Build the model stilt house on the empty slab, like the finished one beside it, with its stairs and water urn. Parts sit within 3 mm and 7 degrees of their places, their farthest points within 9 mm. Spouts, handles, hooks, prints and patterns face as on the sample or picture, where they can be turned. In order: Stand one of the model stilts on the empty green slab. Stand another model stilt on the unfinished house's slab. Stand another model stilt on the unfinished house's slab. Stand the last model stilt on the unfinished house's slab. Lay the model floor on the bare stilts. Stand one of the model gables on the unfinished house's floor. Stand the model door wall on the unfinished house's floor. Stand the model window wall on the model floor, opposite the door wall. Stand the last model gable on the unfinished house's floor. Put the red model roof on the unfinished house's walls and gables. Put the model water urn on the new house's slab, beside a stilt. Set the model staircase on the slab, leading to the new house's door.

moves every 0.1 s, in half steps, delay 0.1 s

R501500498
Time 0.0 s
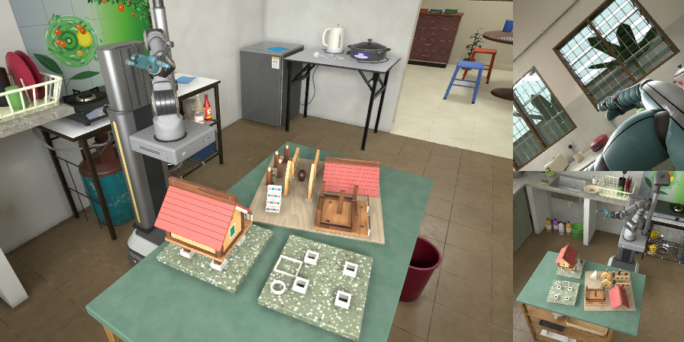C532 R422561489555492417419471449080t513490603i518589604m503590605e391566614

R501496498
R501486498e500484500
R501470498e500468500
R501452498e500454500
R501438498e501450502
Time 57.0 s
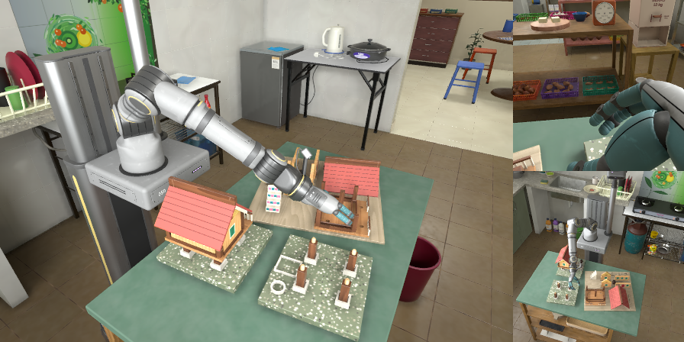C532 R552631406558570541557501418040t513513605i518566606m503566605e442561424

R520500555500450500500
R519502553500450500500
R517504553498450501500
R519504553497450499500
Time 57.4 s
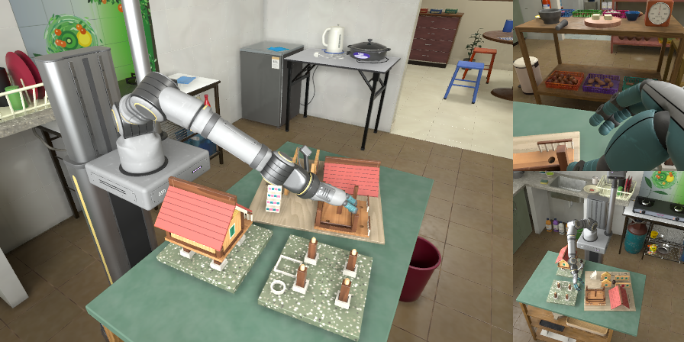C532 R555631416544571556578501438040t513513605i518566606m503566605e444564423

R519504553497450499500
R520506555498452501500
R519508559498458501500
R518512562498466501500
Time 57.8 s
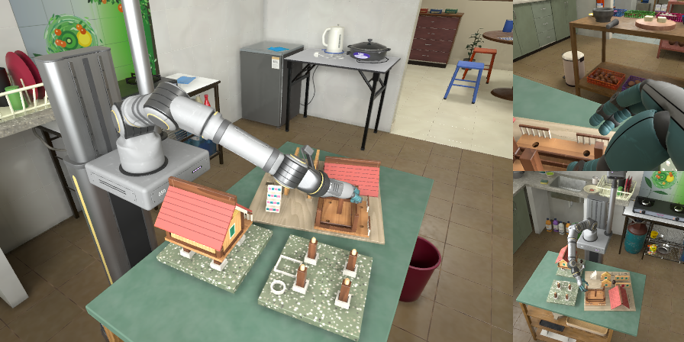C532 R557632426526572565593500462040t513513605i518566606m503566605e450570424

R515512552500478500500
R510512539
R507508523
hold
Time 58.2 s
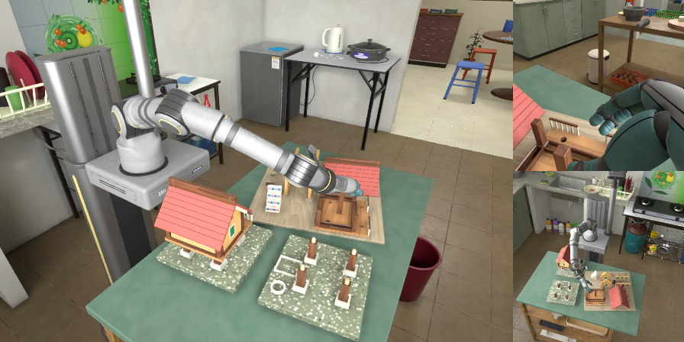C532 R560634434518572567597500474040t513513605i518566606m503566605e455574426

R501500504
hold
hold
R501514508500498500500t500505500i500494500m500495500
R504528518
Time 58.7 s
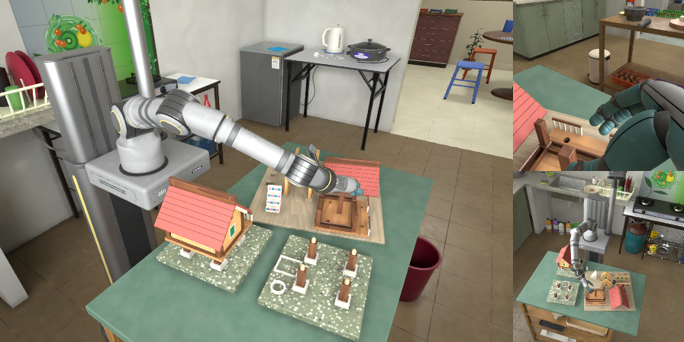C532 R560635435518572567597500474040t513513605i518566606m503566605e455575427

R507538527t500505500i500493500m500495500
R507538527t500505500m500495500
R505532523t500502499i500497499m500499499
R504524518499500498500t500510498i500492498m500496499
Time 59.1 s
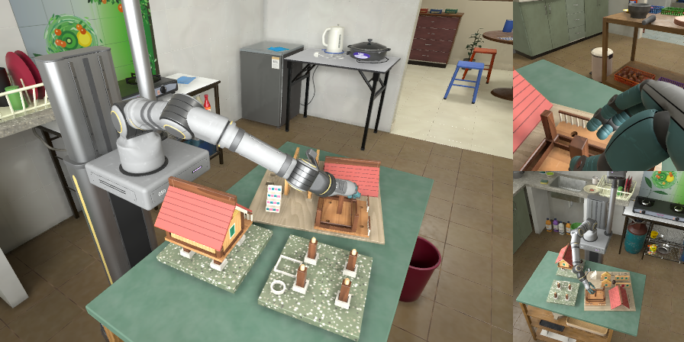C532 R561640439517572568597500475028t513518605i518559606m503560605e456577427

R503514510t500501500i500499500m500499500
Rt500507499i500496499m500497500
R500500500t500498501i500504501m500500501
hold
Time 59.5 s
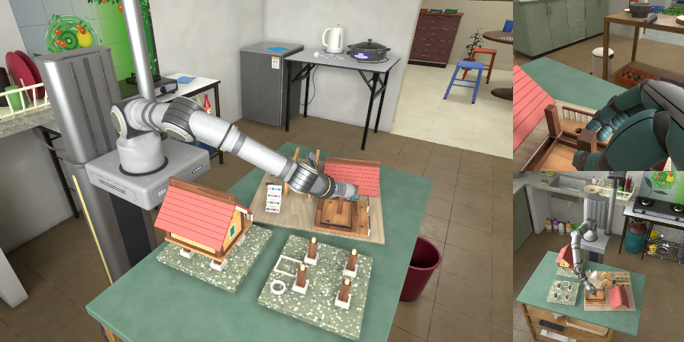C532 R562643441518572567597499475020t513523604i518555605m503557605e457579427

hold
Ri500501500
Rt501510500i501494500m500493500
hold
Ri500494500m500493500
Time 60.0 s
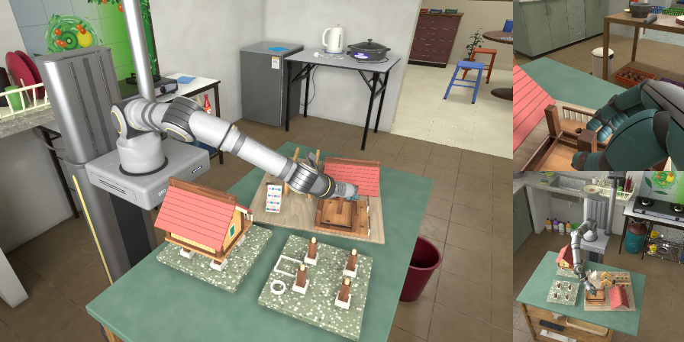C532 R562643441518572567597499475020t513523605i518556605m503557606e457579427

Rt500505500i499494500m500495500
Rt500507499m500492499
Rt500510497i499494499m501491497
Rt499511497i500494499
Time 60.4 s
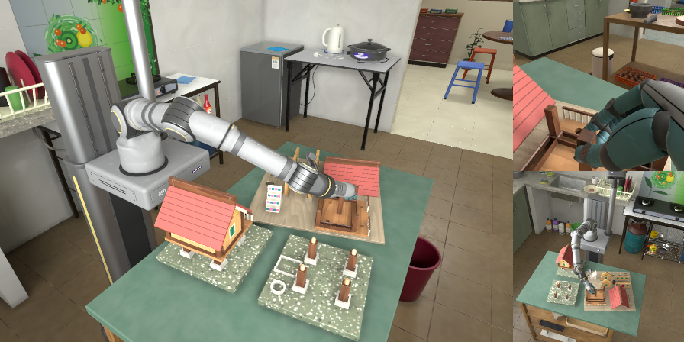C532 R562643441518572567597499475010t514529606i518551606m503551607e457579427

Rt498510497i500493499
Rt498511497m500493497
Rt497511496
hold
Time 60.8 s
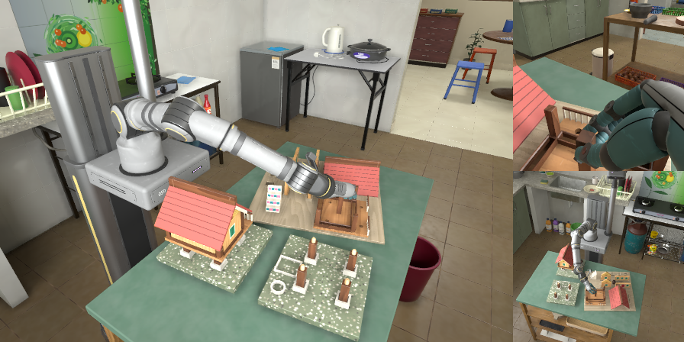C532 R562643441518572567597499475009t513528606i518550607m504550607e457579427

hold
R500484500
R500466500500502500500
R501456497500512500500
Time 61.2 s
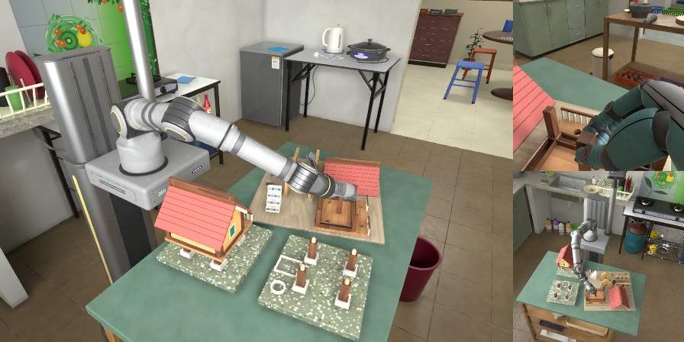C532 R562643441518572567597499475009t512528605i518549607m503549606e457579427

R499458496500524500500
R501466496500536500500
R500472494500542500500
R503478495500546500500
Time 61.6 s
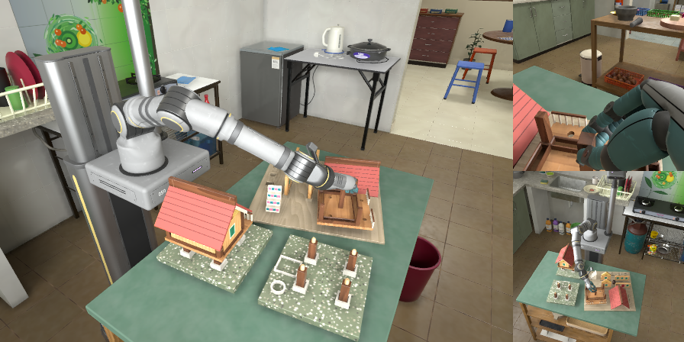C532 R562637441523572566595499467009t511528605i518549607m503550607e455572428

R502482493500548500500
R504486494500550500500
R506486492500550500500
R506488492500548500500
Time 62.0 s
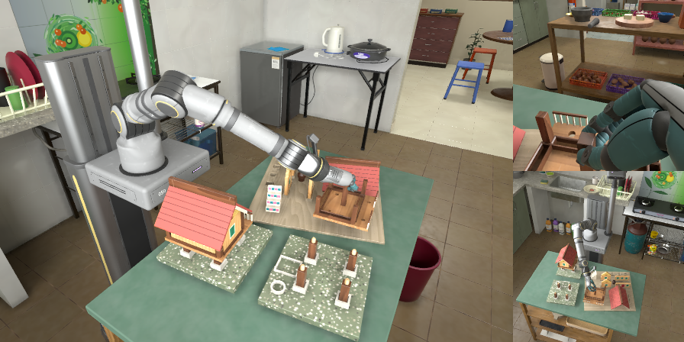C532 R563633440541572556581500441009t511528605i518549607m503550607e453564431

R506488494500548500500
R504492494498548501500
R505492496498550501500e523476564
R504494499498550501500e521484558
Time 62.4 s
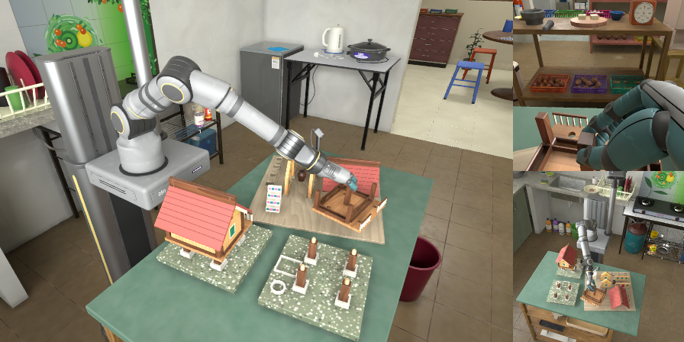C532 R565632438554572544564500423009t511528605i518549607m503550607e455559439

R503496501500550500500
R501498502500548500500
R499500504500548500500
R498502507500548500500
